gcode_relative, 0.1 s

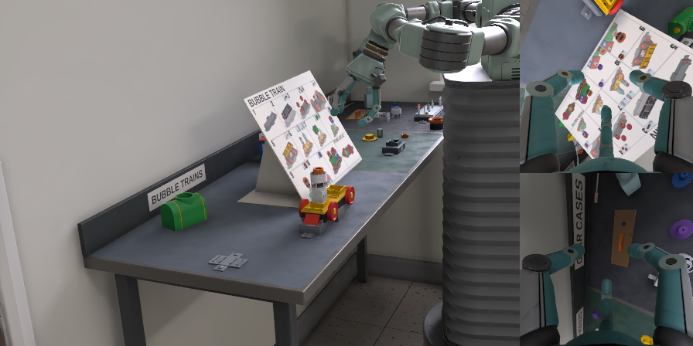R 478 -560 159, 38 -31 -87, -65 59 -48, 67, tips 0 -42 146, 36 21 146, -36 21 146. L 458 298 201, 45 9 -89, 49 80 33, 71, tips 0 44 147, 37 -22 147, -37 -22 146. Base. Camera 292 1957 566, 22 -93 -29, -98 -21 -7

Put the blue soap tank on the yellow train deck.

T1 G91 G1 X1.5 Y-23.3 Z-3.4 A0.7 B1.2 C-5.4 S68.1
T2 G91 G1 X0.0 Y0.0 Z0.0 A0.0 B0.0 C0.0 S71.5
